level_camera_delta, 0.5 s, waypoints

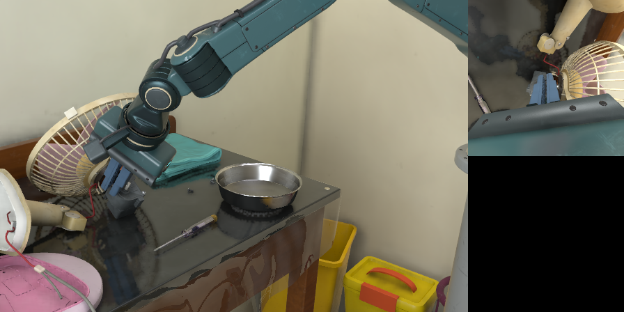R -169 356 810, -40 82 41, -83 -52 22, 5. Camera 426, 1 35 94, 100 -4 0

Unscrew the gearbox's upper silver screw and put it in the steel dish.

R496497504468566532502
